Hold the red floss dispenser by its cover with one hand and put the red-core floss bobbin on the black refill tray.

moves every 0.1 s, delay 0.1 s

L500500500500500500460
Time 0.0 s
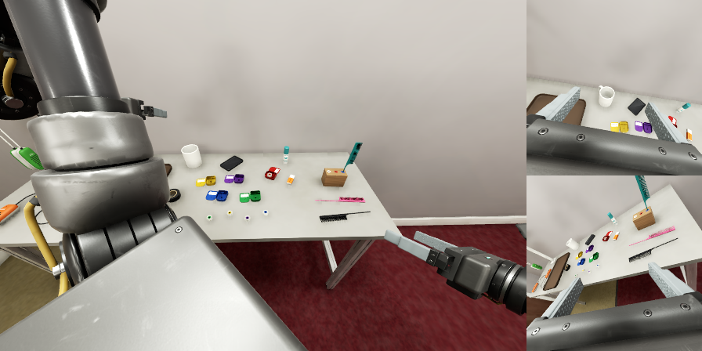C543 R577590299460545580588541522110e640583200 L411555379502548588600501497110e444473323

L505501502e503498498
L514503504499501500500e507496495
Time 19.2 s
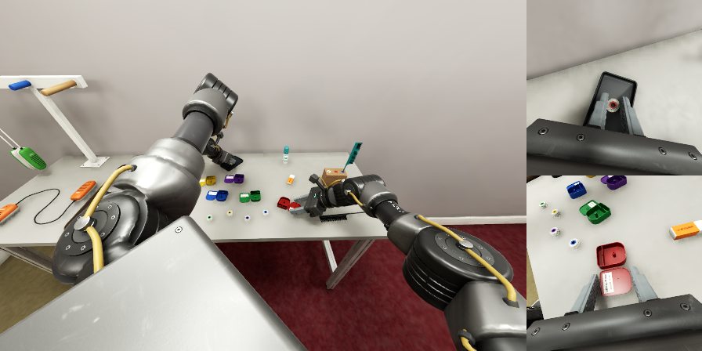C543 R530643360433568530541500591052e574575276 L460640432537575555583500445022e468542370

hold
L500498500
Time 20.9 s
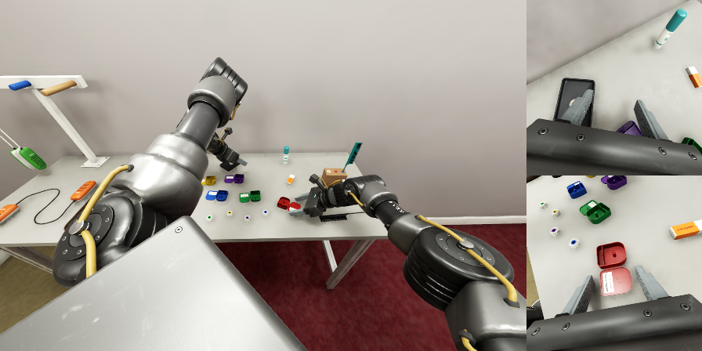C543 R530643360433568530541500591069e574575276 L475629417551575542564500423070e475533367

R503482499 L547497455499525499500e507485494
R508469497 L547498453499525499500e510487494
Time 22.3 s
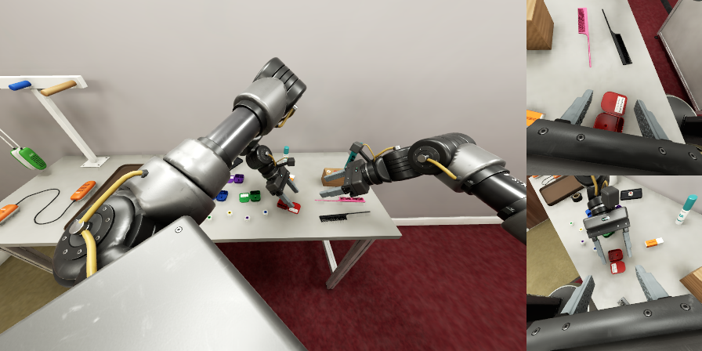C543 R550605351433568531541500591070e603553266 L532633360563573475462500407070e508532353

hold
L500501500
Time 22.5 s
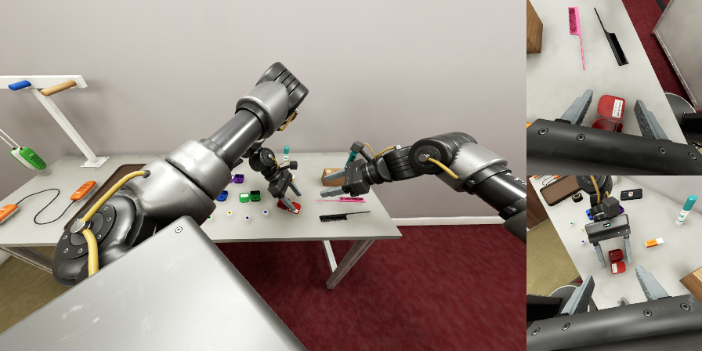C543 R550605351433568530541500591070e603553266 L533635358562573472459500409070e509533353

L500500500
hold
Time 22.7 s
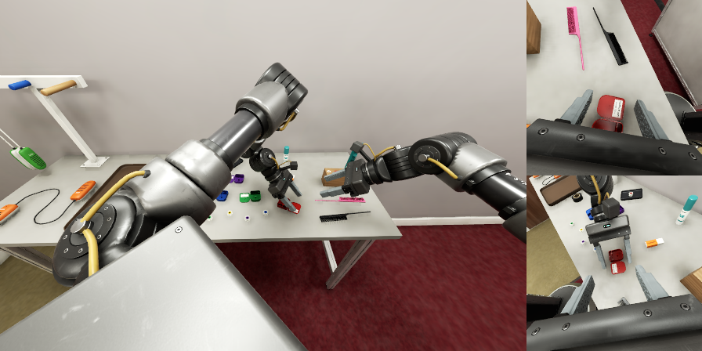C543 R550605351433568530541500591070e603553266 L533635358562573472458501409070e509534353

L500503500500500500497
L501510500
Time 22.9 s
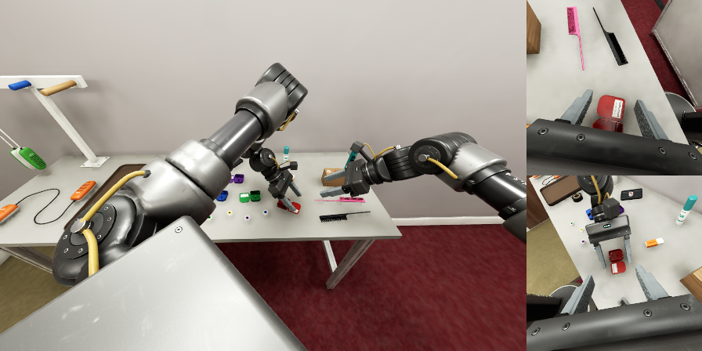C543 R550605351433568530541500591070e603553266 L533635358562573472458500409070e509534353

L502515499500501500497
L502516499
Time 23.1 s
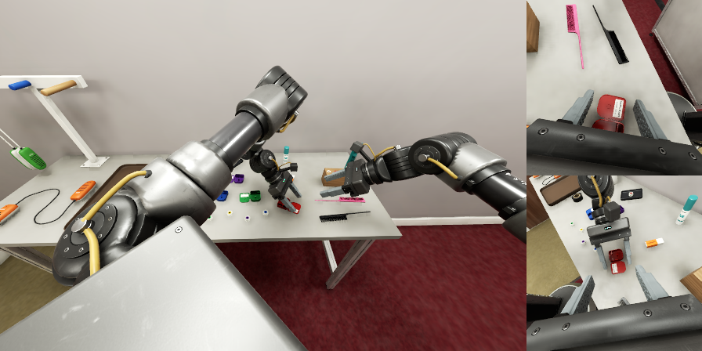C543 R550605351433568530541500591070e603553266 L534638358562573472458500409065e509535353

L502514499500501500497
L501510500
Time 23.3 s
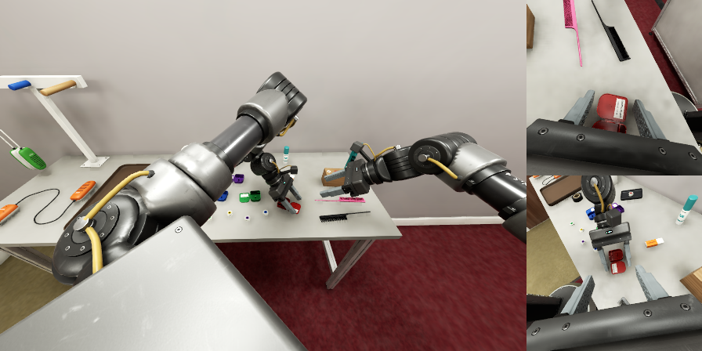C543 R550605351433568530541500591070e603553266 L534641358562573471457500410062e509538354

L500506500
hold
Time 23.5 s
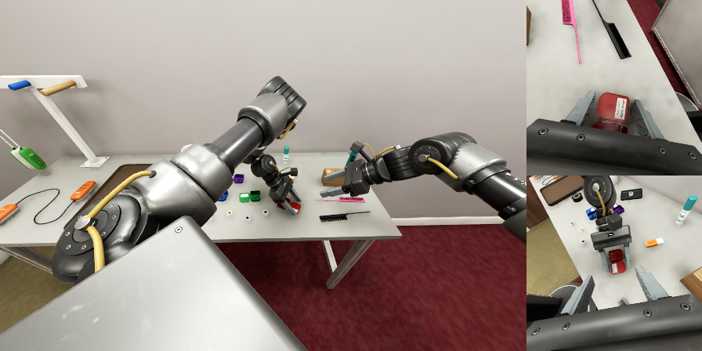C543 R550605351433568530541500591070e603553266 L534642358562573471457500410062e509540354

hold
hold
L500501500500500501496
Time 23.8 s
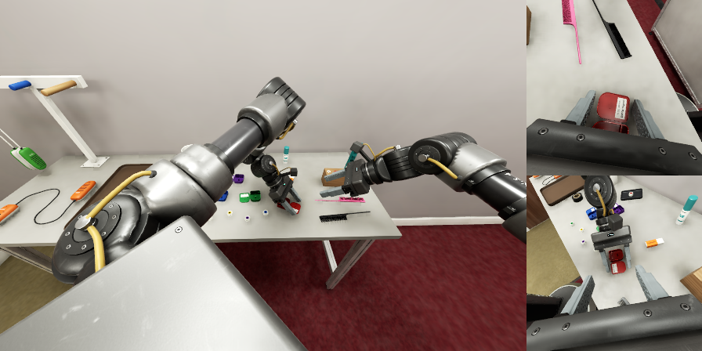C543 R550605351433568530541500591070e603553266 L534643358562573471457500410062e509541354

hold
hold
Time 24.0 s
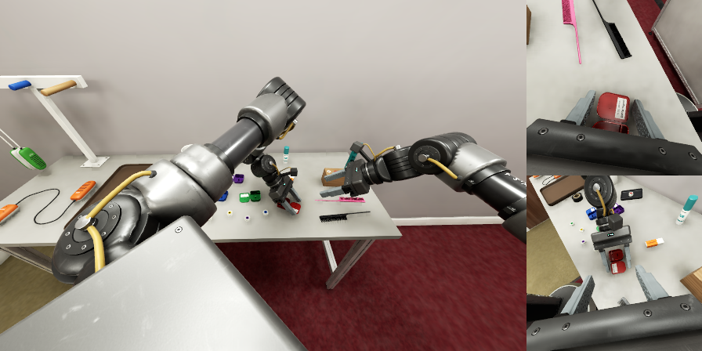C543 R550605351433568530541500591070e603553266 L534642358562573471457500410062e509540354

L500501499500500500496
hold
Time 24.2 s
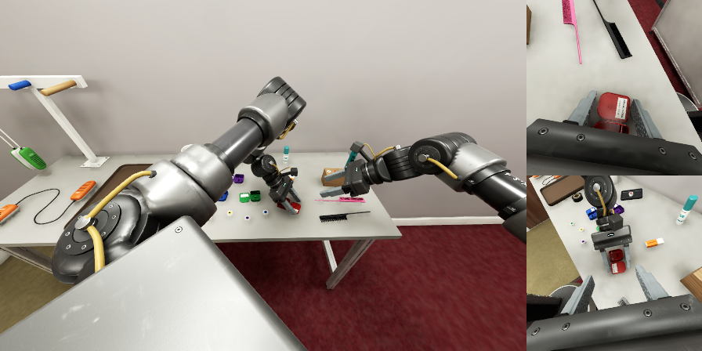C543 R550605351433568530541500591070e603553266 L534642358562573471457500410055e509540354

L500501499500500500496
hold
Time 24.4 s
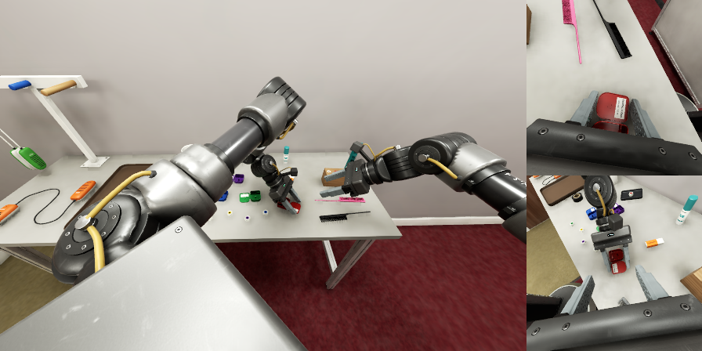C543 R550605351433568530541500591070e603553266 L534642358562573471457500410052e509540354

L500501499500500500496
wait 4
L499494504500494500500
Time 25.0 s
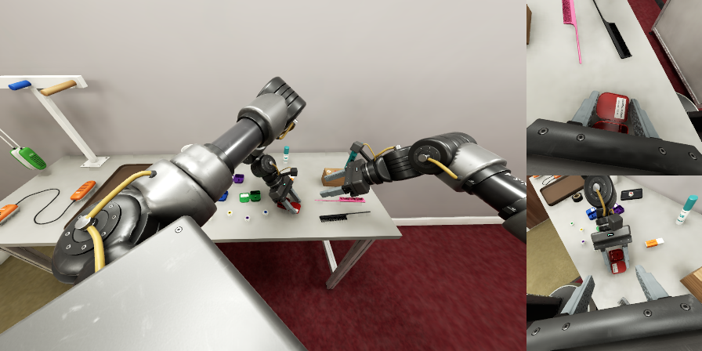C543 R550605351433568530541500591070e603553266 L534642358562573471457500410051e509540354

L498488511500487500500
L495482525500478500500
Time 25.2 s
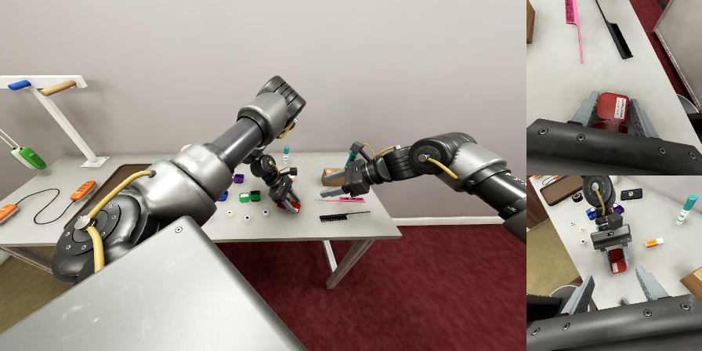C543 R550605351433568530541500591070e603553266 L534641359563573474462500408051e509540354

L492483535500473500500
L488486544500469500500
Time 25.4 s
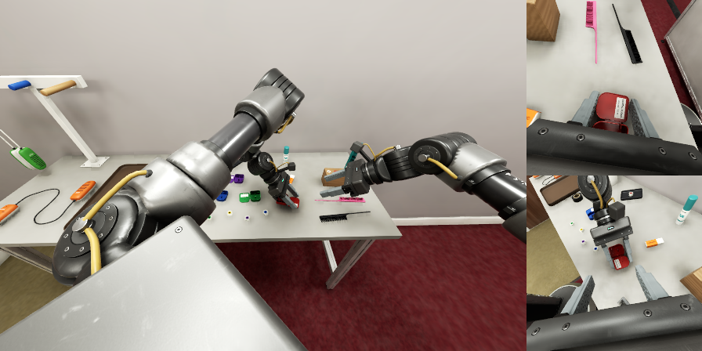C543 R550605351433568530541500591070e603553266 L533637366567573487481500402051e506534355

L487490546500468500500
L487494547501468501500e500493498
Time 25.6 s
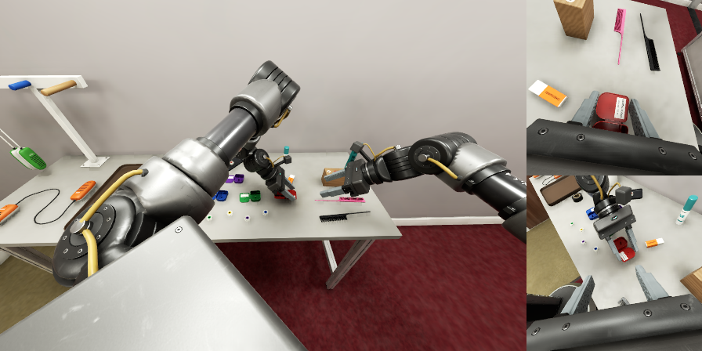C543 R550605351433568530541500591070e603553266 L531636373568573497497499400051e505533355

L487496547501469501500e512502493
R501500499 L486498547501468500500e521508489
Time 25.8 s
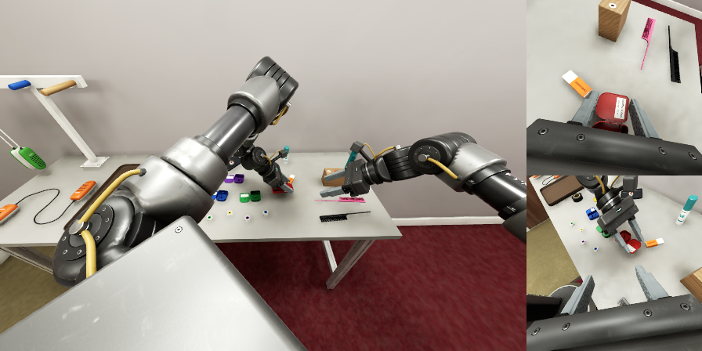C543 R550605351433568530541500591070e603553266 L528634382567573512518500402051e504531355

L486500546501468500500e527516486
L485502546501468500500e534520480
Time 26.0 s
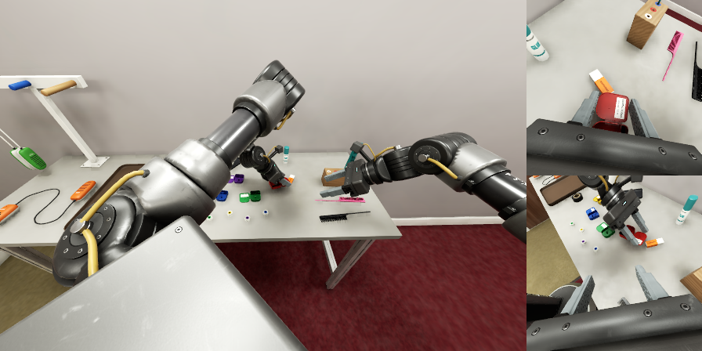C543 R550605351433568530541500591070e603553266 L525634391563573526538500408051e507533354

L484505546500468500500e538525475
L484507545501468500500e537528473
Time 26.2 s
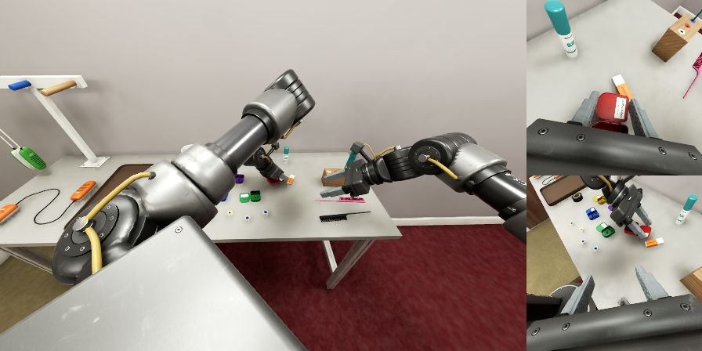C543 R550605351433568530541500591070e603553266 L522635400556573538557499418051e513536350

L485510542501469501500e532526475
L487513536501472501500e524522481
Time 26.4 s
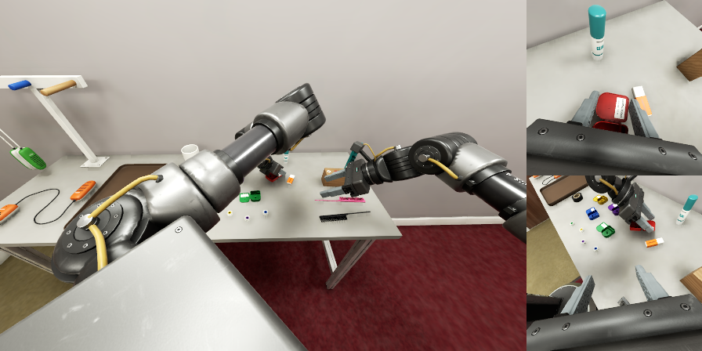C543 R550605351433568530541500591070e603553266 L519636409547573549573499431051e520541346

L490513529501477500500
L493513518501482500500
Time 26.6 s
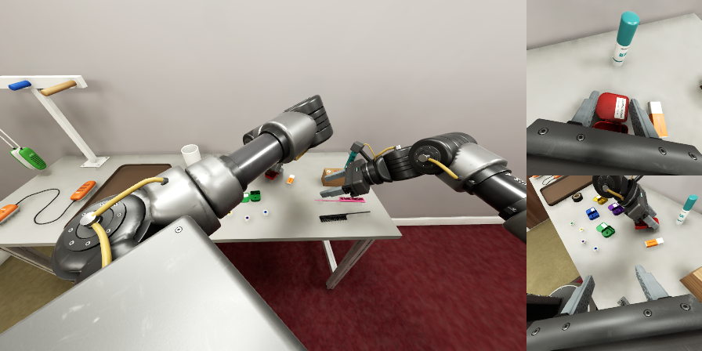C543 R550605351433568530541500591070e603553266 L516639417536573558585499448051e525547342

L495512509501488501500
L499508502500493501500
